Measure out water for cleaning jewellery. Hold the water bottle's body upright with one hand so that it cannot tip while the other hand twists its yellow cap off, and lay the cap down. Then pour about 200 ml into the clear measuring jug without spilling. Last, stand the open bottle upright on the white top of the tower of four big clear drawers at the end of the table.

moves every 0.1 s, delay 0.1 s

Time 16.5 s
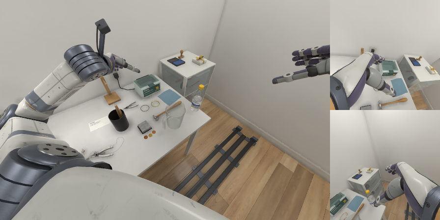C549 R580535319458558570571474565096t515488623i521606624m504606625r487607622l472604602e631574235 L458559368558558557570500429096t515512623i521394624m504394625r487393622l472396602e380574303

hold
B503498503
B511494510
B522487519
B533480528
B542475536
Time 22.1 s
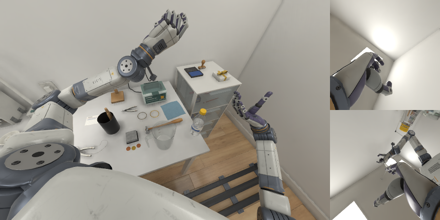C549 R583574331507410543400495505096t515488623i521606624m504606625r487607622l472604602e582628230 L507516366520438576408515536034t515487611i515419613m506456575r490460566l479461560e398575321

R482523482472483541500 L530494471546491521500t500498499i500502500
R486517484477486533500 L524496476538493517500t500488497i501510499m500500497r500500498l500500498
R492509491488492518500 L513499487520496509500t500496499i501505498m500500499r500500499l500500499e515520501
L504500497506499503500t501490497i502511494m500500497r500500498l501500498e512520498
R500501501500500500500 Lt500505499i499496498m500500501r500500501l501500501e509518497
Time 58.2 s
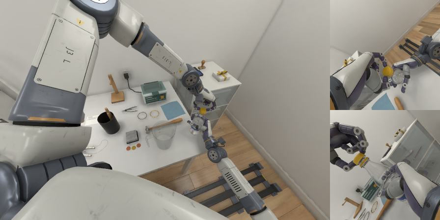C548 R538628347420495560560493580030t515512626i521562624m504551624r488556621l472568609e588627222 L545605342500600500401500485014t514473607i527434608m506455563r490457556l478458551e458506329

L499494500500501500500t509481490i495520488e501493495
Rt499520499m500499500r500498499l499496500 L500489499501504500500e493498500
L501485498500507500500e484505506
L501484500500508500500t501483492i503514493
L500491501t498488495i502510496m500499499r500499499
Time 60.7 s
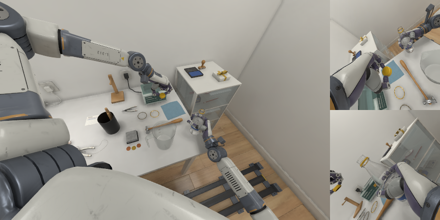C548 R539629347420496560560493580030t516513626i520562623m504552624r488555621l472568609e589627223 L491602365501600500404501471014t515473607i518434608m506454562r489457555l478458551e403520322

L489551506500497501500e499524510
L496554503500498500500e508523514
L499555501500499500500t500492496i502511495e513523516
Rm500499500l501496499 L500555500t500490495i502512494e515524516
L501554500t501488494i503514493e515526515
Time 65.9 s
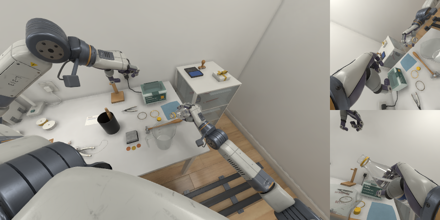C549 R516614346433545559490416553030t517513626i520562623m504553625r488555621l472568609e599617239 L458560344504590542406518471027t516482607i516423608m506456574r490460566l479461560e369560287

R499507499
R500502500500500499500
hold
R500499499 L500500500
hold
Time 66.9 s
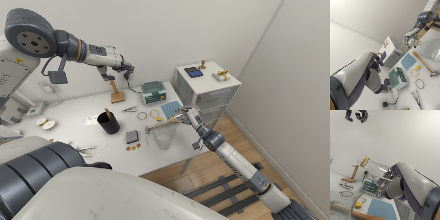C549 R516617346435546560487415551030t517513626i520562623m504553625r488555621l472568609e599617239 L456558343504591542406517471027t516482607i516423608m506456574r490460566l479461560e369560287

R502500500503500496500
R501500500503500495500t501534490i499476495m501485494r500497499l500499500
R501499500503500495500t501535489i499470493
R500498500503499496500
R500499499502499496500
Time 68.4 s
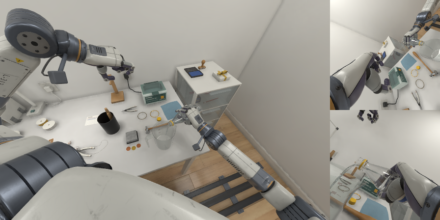C549 R517617346441549564474413542024t515513623i521560628m504543623r488551620l472565609e601614240 L456558343504591542406517471027t516482607i516423608m506456574r490460566l479461560e369560287

hold
R500499500501500498500
R500499499501500498500
R501499499501500498500
R501499500501500498500
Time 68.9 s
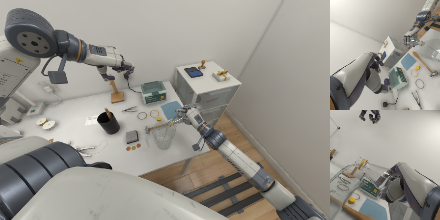C549 R517617346442549565472413541024t515513623i521560628m504543623r488551620l472565609e602614241 L456558343504591542406517471027t516482607i516423608m506456574r490460566l479461560e369560287

hold
R500499500500500498500
R500500499500500498500
R500499499501500498500
R500499499501500498500
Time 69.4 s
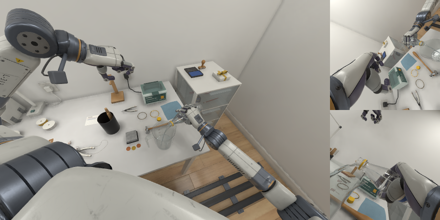C549 R517616346444550566470413540024t515513623i521560628m504543623r488551620l472565609e602613241 L456558343504591542406517471027t516482607i516423608m506456574r490460566l479461560e369560287

R500499500501500498500
R500499500501500498500
R500499500501500498500
hold
R500498500501500498500
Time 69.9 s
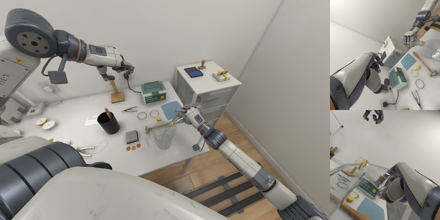C549 R517616346445550567468413538024t515513623i521560628m504543623r488551620l472565609e602613241 L456558343504591542406517471027t516482607i516423608m506456574r490460566l479461560e369560287

hold
R500498500501500498500
R500498499
R500497499501500498500
hold
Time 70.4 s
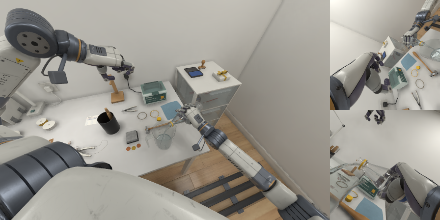C549 R517616346446550568466414537024t515513623i521560628m504543623r488551620l472565609e602613241 L456558343504591542406517471027t516482607i516423608m506456574r490460566l479461560e369560287

R500498500501500498500
R500498500
R500498500501500499500
R501498500501500498500
hold
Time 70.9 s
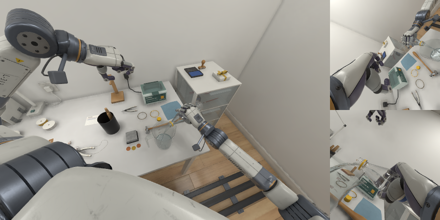C549 R517615346447550569464414535024t515513623i521560628m504543623r488551620l472565609e603612241 L456558343504591542406517471027t516482607i516423608m506456574r490460566l479461560e369560287

R500498500501500498500
hold
R500498500
hold
hold
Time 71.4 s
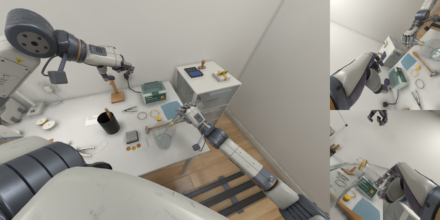C549 R517614346448550569462414534024t515513623i521560628m504543623r488551620l472565609e603612242 L456558343504591542406517471027t516482607i516423608m506456574r490460566l479461560e369560287

hold
hold
hold
hold
hold
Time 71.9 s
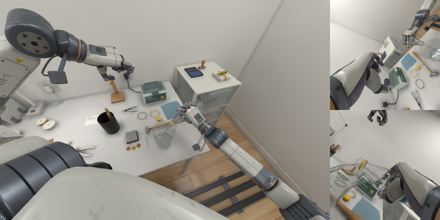C549 R518614346448550569462414534024t515513623i521560628m504543623r488551620l472565609e603612242 L456558343504591542406517471027t516482607i516423608m506456574r490460566l479461560e369560287

hold
hold
hold
hold
hold
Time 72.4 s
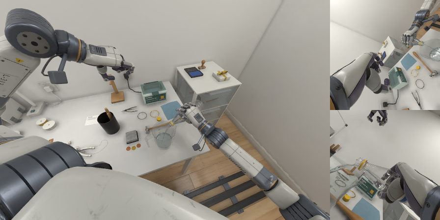C549 R518614346448550569462414534024t515513623i521560628m504543623r488551620l472565609e603612242 L456558343504591542406517471027t516482607i516423608m506456574r490460566l479461560e369560287

hold
hold
hold
hold
hold
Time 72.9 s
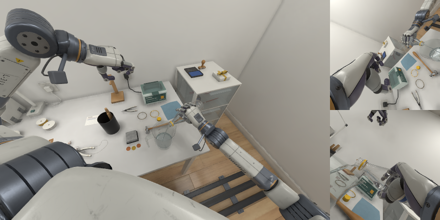C549 R518614346448550569462414534024t515513623i521560628m504543623r488551620l472565609e603612242 L456558343504591542406517471027t516482607i516423608m506456574r490460566l479461560e369560287

hold
hold
R500501500499500501500
R500502500498500502500
R500505500497500504500
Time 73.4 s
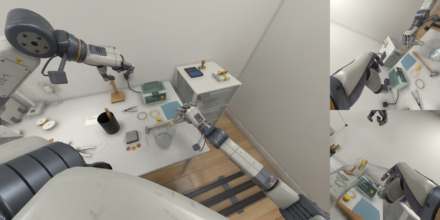C549 R518614346448550569462414534024t514513623i521560628m504543623r488551620l472565609e603612242 L456558343504591542406517471027t516482607i516423608m506456574r490460566l479461560e369560287

R500506499496500506500
R499505499494500508500
R499503499493500510500
R499502499493500510500
R499502499493500510500
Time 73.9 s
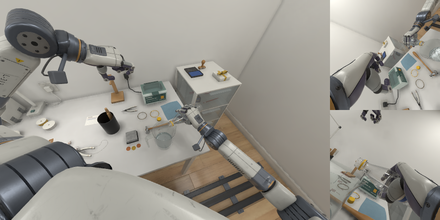C549 R517617346441549564474413543024t515513623i521560628m504543623r488551620l472565609e601614240 L456558343504591542406517471027t516482607i516423608m506456574r490460566l479461560e369560287

R498501499493500510500
R498501499493500510500
R498500499495500507500
hold
hold
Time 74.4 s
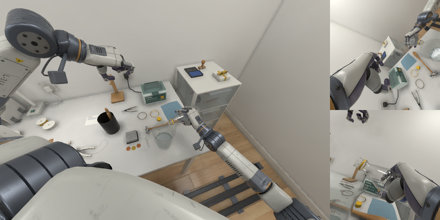C549 R516617345434546559487415552024t515513623i521560628m504543623r488551620l472565609e600616239 L456558343504591542406517471027t516482607i516423608m506456574r490460566l479461560e369560287

hold
hold
hold
hold
hold
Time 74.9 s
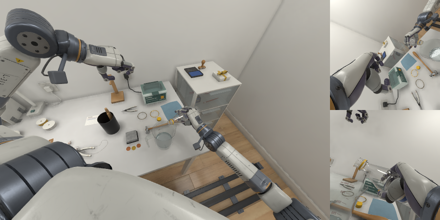C549 R516617345434546559488416552024t515513623i521560628m504543623r488551620l472565609e600616239 L456558343504591542406517471027t516482607i516423608m506456574r490460566l479461560e369560287

hold
hold
hold
Re497504497
hold
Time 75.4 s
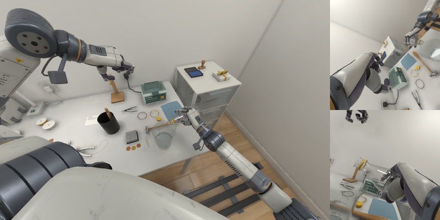C549 R516617345434546559487416552024t515513623i521560628m504543623r488551620l472565609e600616239 L456558343504591542406517471027t516482607i516423608m506456574r490460566l479461560e369560287

Re495505496
hold
Re495505496
hold
hold
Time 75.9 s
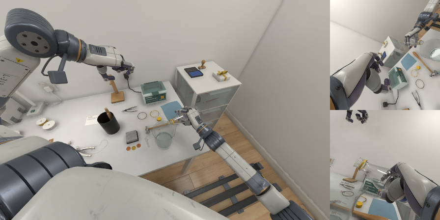C549 R516617345434546559487415552024t515513623i521560628m504543623r488551620l472565609e597618238 L456558343504591542406517471027t516482607i516423608m506456574r490460566l479461560e369560287

Re495504497
hold
Re493506496
hold
Re494505496
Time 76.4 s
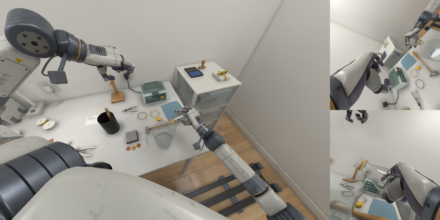C549 R516617345434546559488416552024t515513623i521560628m504543623r488551620l472565609e594621236 L456558343504591542406517471027t516482607i516423608m506456574r490460566l479461560e369560287

hold
Re492506495
R501497500
R504490502500501501500
R510480504499502503500
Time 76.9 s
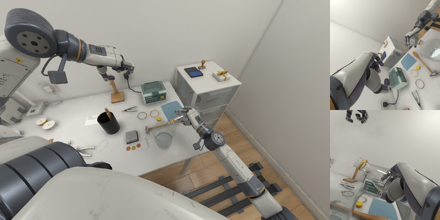C549 R516616345434546559488415552024t515513623i521560628m504543623r488551620l472565609e592622235 L456558343504591542406517471027t516482607i516423608m506456574r490460566l479461560e369560287

R516472506497503507500
R521469508495506513500
R524472508493508519500
R523477507493510523500
R521481506492511524500
